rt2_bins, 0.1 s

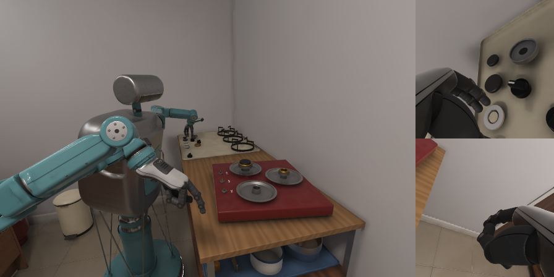R 403 -439 233, 0 0 -100, 99 -17 0, 0, tips 32 78 95, 29 110 121, 5 40 64. L 173 749 76, 0 -1 -100, 70 -71 1, 54, tips 15 -13 125, 21 -81 126, 4 -81 125. Base. Camera 541 -821 529, -13 95 -29, 99 12 -5

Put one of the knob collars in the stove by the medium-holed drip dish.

0 128 128 128 128 128 128 255 128 128 128 128 128 128 128 128 128 128 128 128 128 128 128 113 128 128 128 128 128 128 128 128 128 127 131 132
